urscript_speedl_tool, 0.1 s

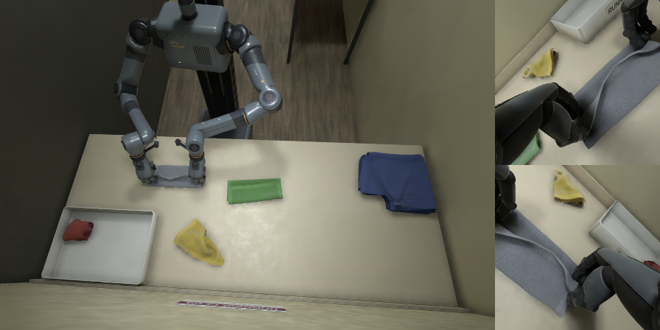R -493 1149 448, 0 97 25, 3 25 -97, 24, tips 17 26 124, 25 67 125, 6 67 124, -14 67 121. L -276 1152 449, 5 97 25, 18 -25 95, 25, tips 17 -26 124, 25 -67 125, 6 -67 125, -14 -67 121. Base. Camera 1196, -3 92 39, 100 4 0

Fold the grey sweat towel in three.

speedl(in_tool([0.003, -0.014, 0.005, -0.16, -0.02, 0.05]), a=5) # right
rq_move(191) # right
set_thumb([0.000, 0.000, 0.000]) # right
set_index([0.000, 0.000, 0.000]) # right
set_middle([0.000, 0.000, 0.000]) # right
set_ring([0.000, 0.000, 0.000]) # right
speedl(in_tool([-0.001, 0.007, 0.003, 0.16, 0.00, 0.00]), a=5) # left
rq_move(190) # left
set_thumb([0.000, 0.000, 0.000]) # left
set_index([0.000, 0.000, 0.000]) # left
set_middle([0.000, 0.000, 0.000]) # left
set_ring([0.000, 0.000, 0.000]) # left
set_base([0.000, 0.000, 0.00])
